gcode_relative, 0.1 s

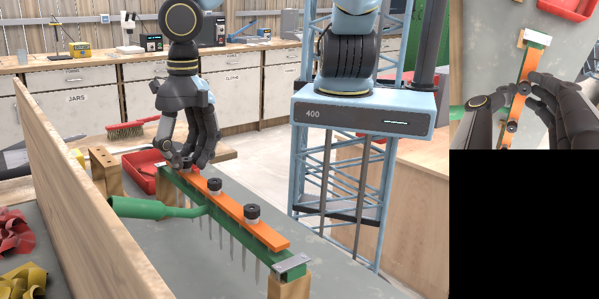R 530 -244 178, 0 0 -100, -93 38 0, 25, tips 0 -24 176, 30 15 176, 0 24 179, -30 14 176. Camera 1210 144 495, -85 -38 -36, -40 92 -1

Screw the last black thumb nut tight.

G91 G1 X-0.7 Y-0.1 Z-0.2 A0.0 B0.0 C9.5 S28.7
M100 (thumb) 0.0 -2.1 1.0
M100 (index) 0.0 1.7 0.0
M100 (middle) 0.0 2.2 0.0
M100 (ring) 0.0 1.7 0.0
